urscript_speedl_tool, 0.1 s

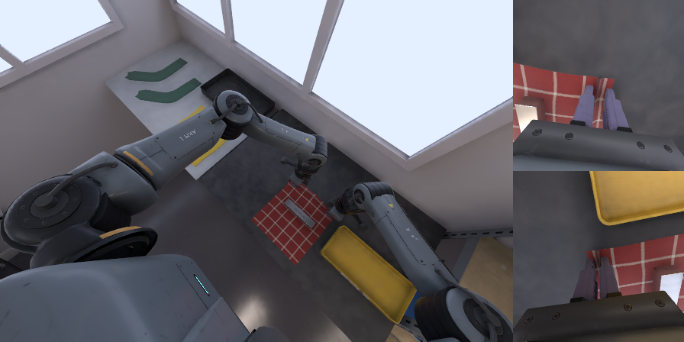R 322 784 134, 0 100 1, -71 1 -71, 11. L 184 784 270, 0 100 0, 70 0 71, 19. Base. Camera 797, 0 92 38, 100 0 0

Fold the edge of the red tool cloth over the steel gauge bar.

speedl(in_tool([-0.003, 0.014, 0.000, 0.04, 0.00, 0.00]), a=5) # right
rq_move(241) # right
speedl(in_tool([-0.001, -0.018, 0.000, -0.03, -0.01, 0.00]), a=5) # left
rq_move(218) # left
set_base([0.000, 0.000, 0.00])
